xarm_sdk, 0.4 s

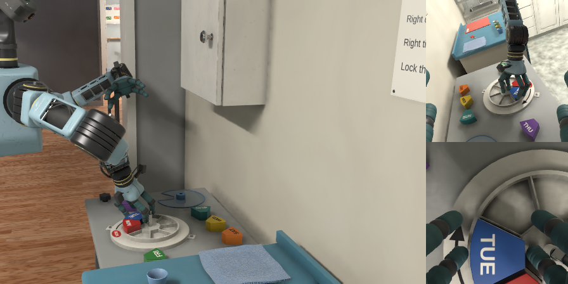R 363 -212 900, 41 20 -89, 45 -89 0, 58, tips 19 -37 131, 19 37 131, -19 36 131, -19 -35 131. L 450 88 1209, -29 -93 -22, -88 35 -32, 112, tips 19 66 131, 19 -66 131, -19 -66 131, -19 66 131. Base. Camera -174 -1473 1490, 52 82 -26, 85 -53 3
right.set_servo_cartesian([362.6, -211.5, 900.4, -180.0, -27.0, 26.6])
right.set_gripper_position(442)
right.move_thumb(18.6, -37.0, 130.9)
right.move_index(18.6, 37.3, 131.5)
right.move_middle(-18.6, 36.0, 130.9)
right.move_ring(-18.6, -35.4, 131.0)
left.set_servo_cartesian([449.6, 88.4, 1209.1, -125.3, -67.2, -164.3])
left.set_gripper_position(850)
left.move_thumb(18.6, 66.1, 131.0)
left.move_index(18.6, -66.2, 131.0)
left.move_middle(-18.6, -66.2, 131.0)
left.move_ring(-18.6, 66.2, 131.0)
base.move(0.0, 0.0, 0.0)

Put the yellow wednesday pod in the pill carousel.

right.set_servo_cartesian([365.9, -211.7, 923.2, -180.0, -27.0, 26.6])
right.set_gripper_position(444)
right.move_thumb(18.6, -37.6, 131.5)
right.move_index(18.6, 37.7, 131.6)
right.move_middle(-18.6, 36.9, 130.9)
right.move_ring(-18.6, -36.4, 131.5)
left.set_servo_cartesian([449.8, 88.5, 1209.0, -125.3, -67.2, -164.3])
base.move(-0.2, 0.2, 0.0)
